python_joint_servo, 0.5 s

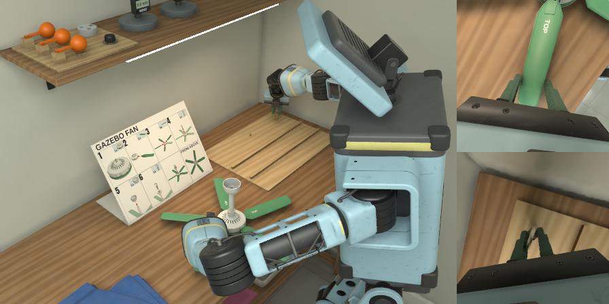R joints 70 54 -71 21 -108 59 54, 432 -773 54, 3 -34 -94, -99 -11 0, 20. L joints 88 41 -113 99 -102 41 -35, 439 156 27, 11 -33 -94, -99 8 -14, 48. Torso joints 506. Base. Camera 80 1058 1098, 25 -79 -57, -95 -31 0
right.servo_j([1.224, 0.945, -1.234, 0.359, -1.878, 1.032, 0.948])
right.gripper.move(0.020)
left.servo_j([1.534, 0.716, -1.972, 1.726, -1.779, 0.723, -0.608])
left.gripper.move(0.048)
torso.move(0.506)
base.move(0.000, 0.000, 0.000)

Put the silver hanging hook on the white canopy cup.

right.servo_j([1.239, 1.054, -1.251, 0.568, -1.905, 1.101, 1.051])
right.gripper.move(0.000)
left.servo_j([1.534, 0.717, -1.972, 1.727, -1.780, 0.723, -0.608])
